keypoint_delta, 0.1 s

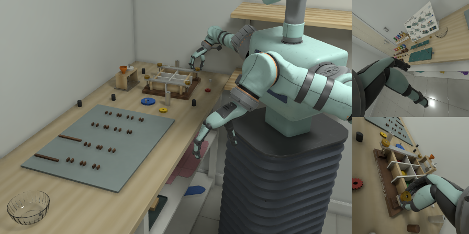R 129 739 1921, 1 100 -2, -96 1 -27, 24, tips 12 21 105, 20 57 105, 5 56 105. L 98 466 716, 0 100 0, 91 0 43, 81, tips 13 10 103, 18 -89 104, 3 -90 105. Base. Camera 828, 1 48 88, 100 -2 0

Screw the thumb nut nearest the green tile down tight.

R501500499482500485518500516t503523492i499490498m499491496 L501500500499500500499499500 B500500500
